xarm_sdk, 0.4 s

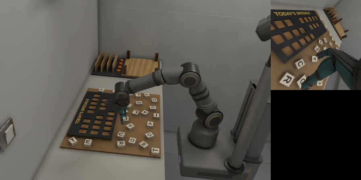R 477 -40 138, -13 25 -96, 4 -97 -26, 81, tips 13 -10 103, 18 89 104, 3 90 105. Base. Camera 384 980 939, 3 -86 -52, -99 -8 6
arm.set_servo_cartesian([477.5, -39.9, 138.0, -164.9, 6.7, 4.0])
arm.set_gripper_position(850)
arm.move_thumb(12.6, -10.3, 103.3)
arm.move_index(17.8, 89.0, 104.3)
arm.move_middle(3.4, 89.6, 105.3)
base.move(0.0, 0.0, 0.0)

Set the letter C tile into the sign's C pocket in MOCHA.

arm.set_servo_cartesian([485.0, -42.2, 102.3, -178.5, 1.4, -11.9])
base.move(0.0, 0.1, 0.0)
